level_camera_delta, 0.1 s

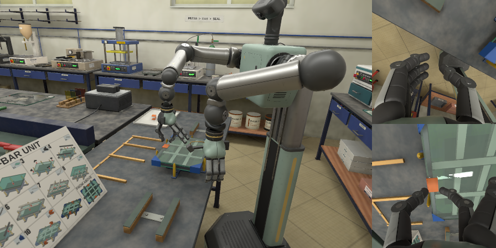R -81 489 1058, 0 100 0, 96 0 -28, 22, tips 0 -21 145, 23 102 129, 0 19 147, -23 102 129. L 107 467 713, 1 100 -1, -15 1 99, 20, tips 0 20 145, 23 -18 147, 0 -18 147, -23 -18 147. Base. Camera 1456, 1 36 93, 100 -3 0

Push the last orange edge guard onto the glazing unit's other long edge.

R495498518500510501499t500500500i500500500m500499500r500500500 L500500500500500500500t500500500i500500500m500500500r500500500
